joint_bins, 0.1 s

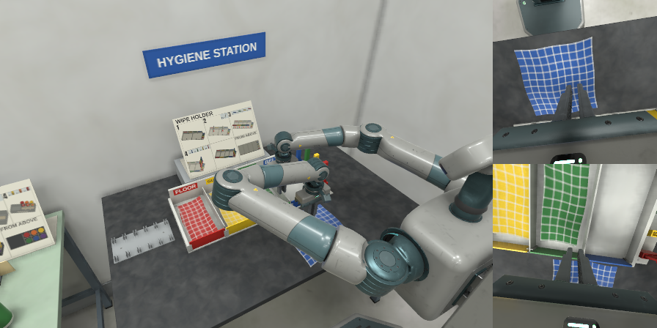R joints 94 -7 -96 61 -84 87 67, 654 143 107, 0 0 -100, 1 -100 0, 14. L joints 104 37 -104 131 -86 78 -87, 448 140 106, 0 0 -100, -2 100 0, 14. Torso joints 666. Base. Camera -157 680 982, 73 -33 -60, -44 -90 -4

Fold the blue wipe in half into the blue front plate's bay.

128 128 128 127 128 128 127 27 128 128 128 127 128 128 128 27 128 114 121 128
